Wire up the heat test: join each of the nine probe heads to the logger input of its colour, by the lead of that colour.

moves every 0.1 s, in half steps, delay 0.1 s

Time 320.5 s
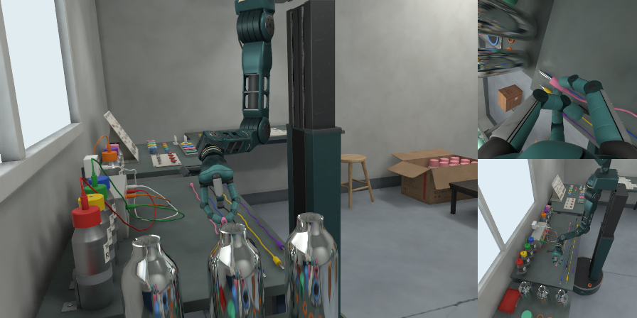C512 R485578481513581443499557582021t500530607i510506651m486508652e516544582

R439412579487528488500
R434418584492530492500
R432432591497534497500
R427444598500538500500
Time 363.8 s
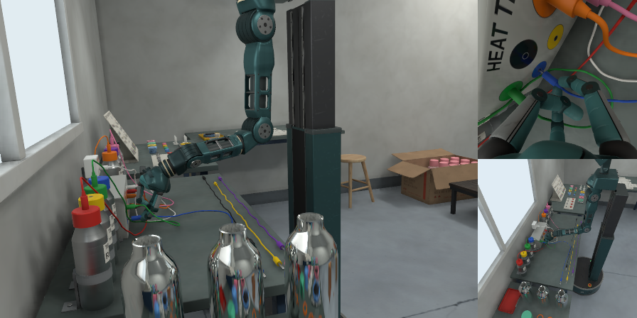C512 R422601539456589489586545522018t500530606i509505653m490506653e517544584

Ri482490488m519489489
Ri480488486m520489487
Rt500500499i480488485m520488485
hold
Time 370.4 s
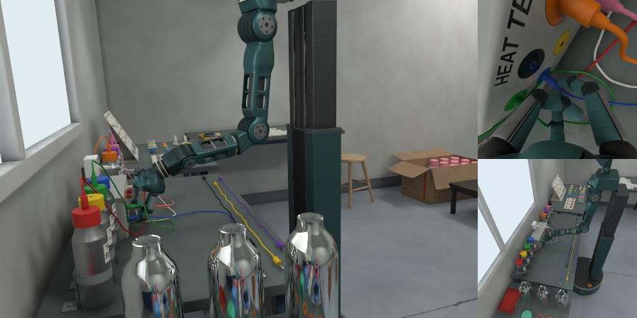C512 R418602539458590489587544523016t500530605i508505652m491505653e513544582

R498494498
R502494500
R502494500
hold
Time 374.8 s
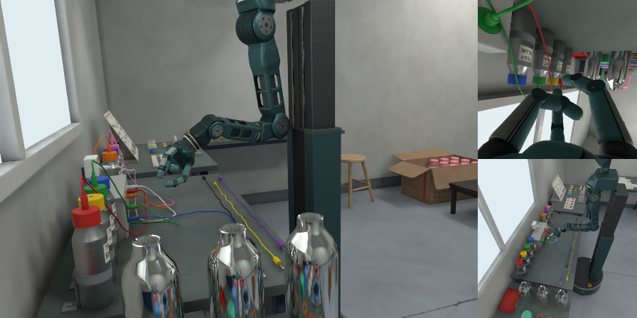C512 R446568517462541417574458447027t500529606i515509652m484509653e533543596

R531498454444522451500
R531500456448522448500
R533498456449522446500
R534498458451522443500
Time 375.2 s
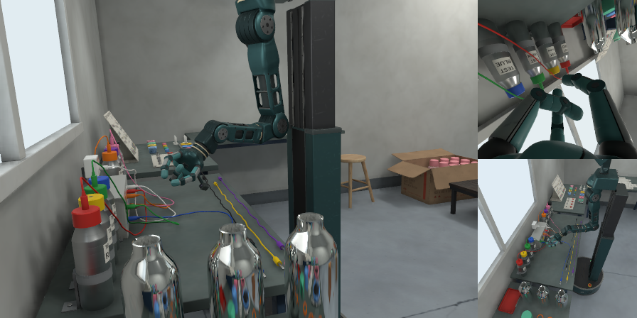C512 R453567507459520411542417462027t500529606i515509652m484509653e532542598

R537496461453522443500
R537496465458522440500
R539498465460522437500
R540500467464522436500
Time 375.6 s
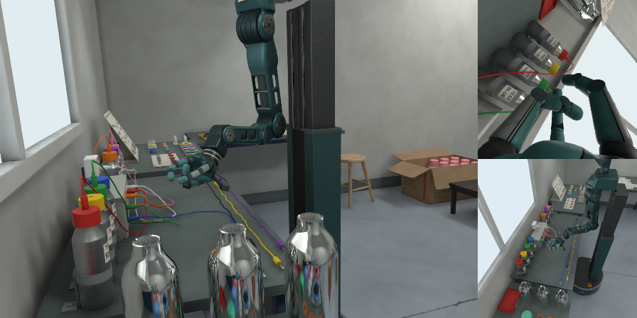C512 R459566500451510414503401487027t500529606i515509652m484509653e530543599

R541502471467522434500
R541502471471522433500
R543504470473522432500
R543504470474522430500
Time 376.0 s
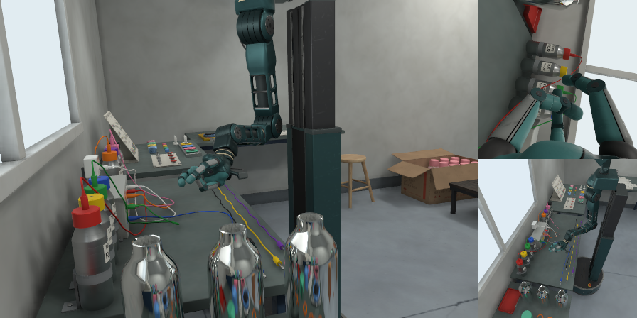C512 R468566493442516420456411514027t500529606i515509652m484509653e527543599

R541506473478522429500
R541506473482522428500
R541506471486522427500
R543508470488522427500
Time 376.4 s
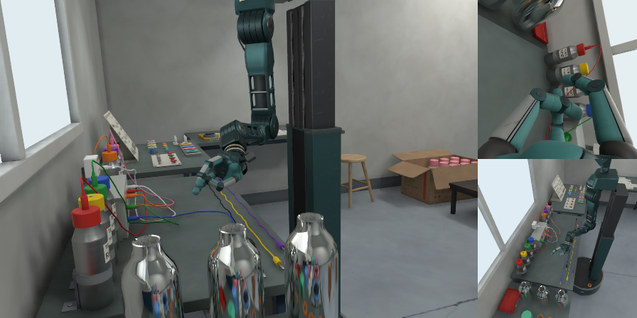C512 R478568487442537427421454539027t500529606i515509652m484509653e523544596

R543510470492522426500
R543514470496522425500
R543520470498524427500
R543528472503524428500
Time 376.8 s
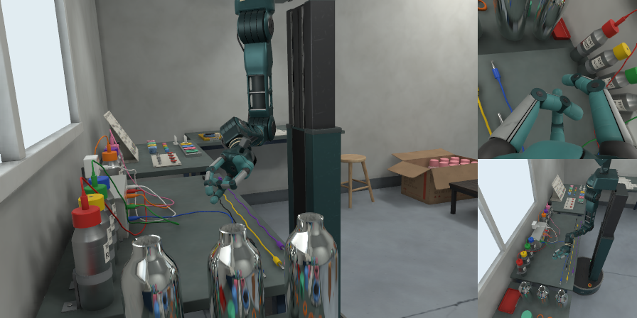C512 R486571481455558433416496553027t500529606i515509652m484509653e521544591

R543534474507526427500
R542538475511526428500
R542546476515528429500
R540554477518528433500
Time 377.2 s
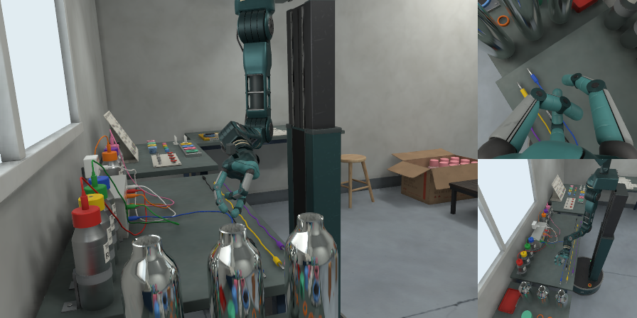C512 R497581475484581444441537572027t500529606i515509652m484509653e517544582

R538558477519528436500
R532560479517524447500
R527560482514520460500
R516550488507512476500
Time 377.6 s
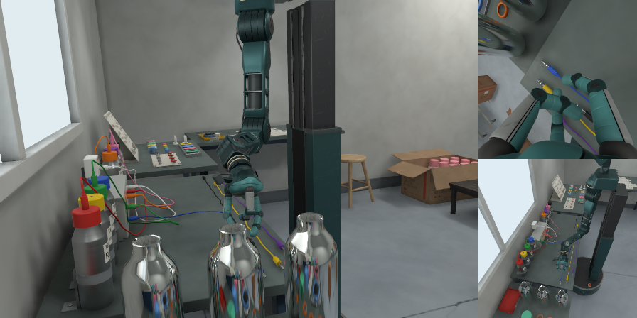C512 R505594470509589455472545585027t500529606i515509652m484509653e515543573

R507536494504506489500
R502518498
R502508498
hold
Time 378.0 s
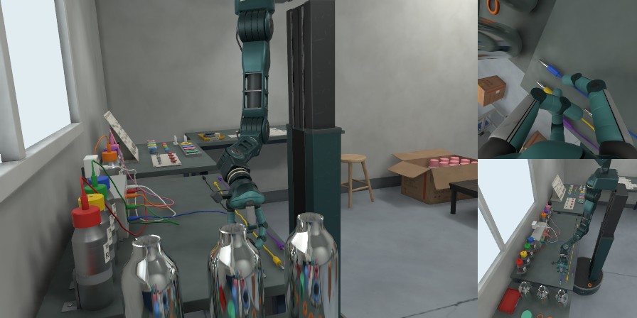C512 R506599469512589456477545586027t500529606i515509652m484509653e514543571

R500500500
hold
hold
R509512484
R516524470
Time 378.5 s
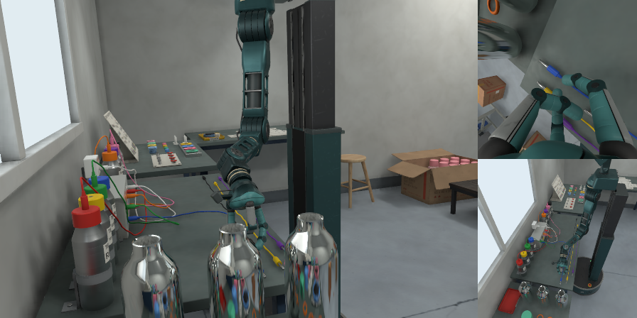C512 R506600469512589456476545586027t500529606i515509652m484509653e514543570

R513528466
R509526476
R505522485
R502518491500502500500
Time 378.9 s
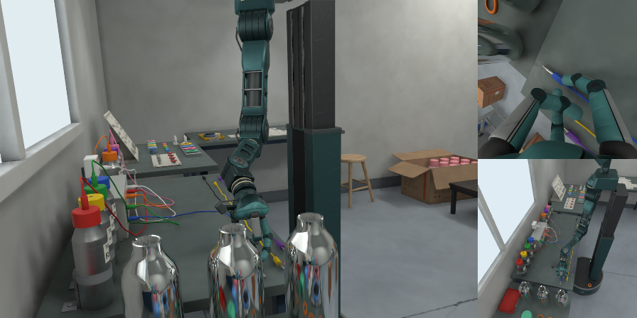C512 R509605462512589456476545586027t500529606i515509652m484509653e513541563

R501514496
R502512498
R500508500
R500504500
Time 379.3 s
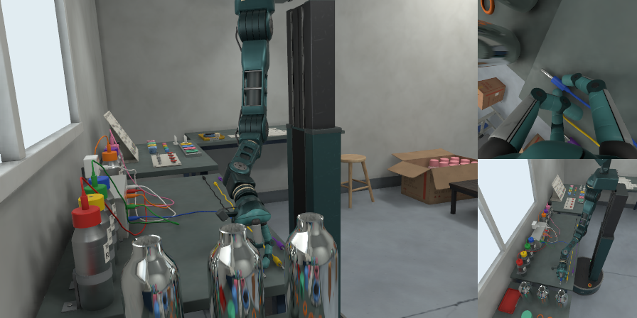C512 R509608461512589456477545586026t500529606i515509652m485509652e513541561

hold
R500504502
Ri502501501
hold
Ri492495499m509495499
Ri481489489m519489489
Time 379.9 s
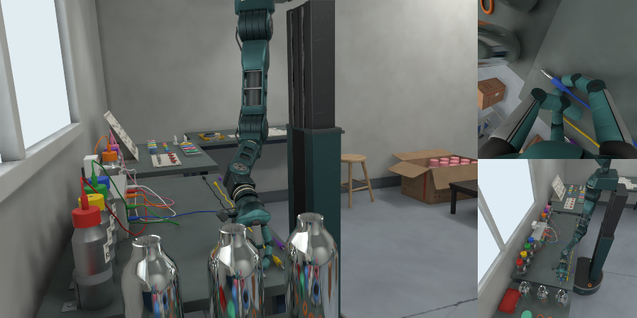C512 R509608461512589456477546586026t500529606i515509652m485509652e513541561

Rm517490490
Ri484492490m515492490
Ri485492491m515493491
Ri485492491m515493491
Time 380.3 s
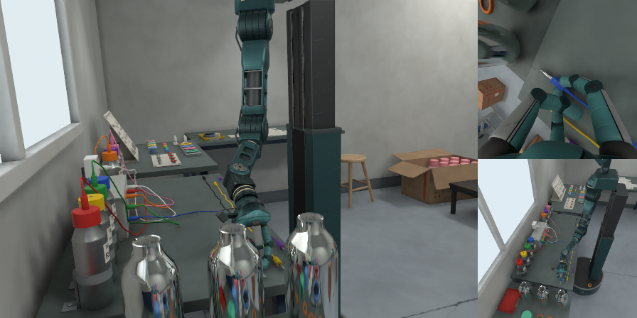C512 R509609461512589456477545586021t500529606i512507652m488507652e513541561

Ri485492491m515493491
Ri485492491m515493491
Rt500500499i485492491m515493491
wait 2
R500478500498498500500
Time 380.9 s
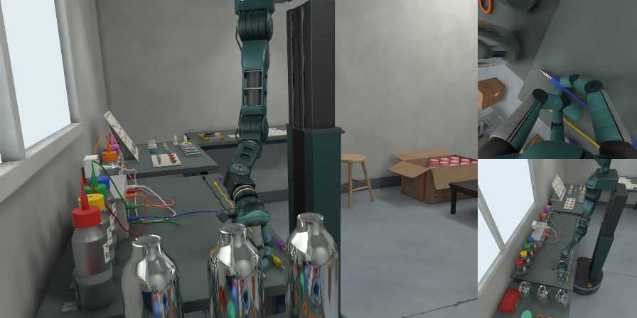C512 R509609462512589456477545586021t500529605i512507652m488507651e513541561

R500452498497494503500
R490424500494492510500
R477406505492490518500
R455394512489486535500
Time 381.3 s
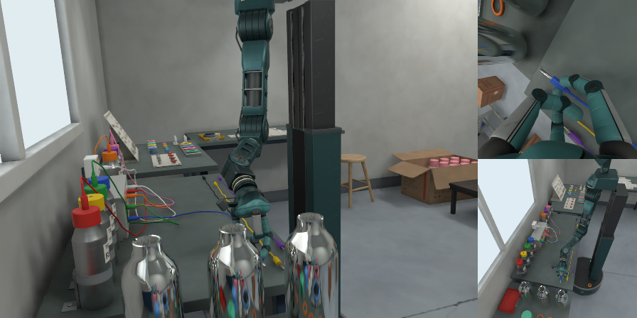C512 R507597462509588454471547584021t500529605i512507652m488507652e514542567

R437386514484482551500
R428386516485480563500
R422390519487480570500
R419394522492482574500
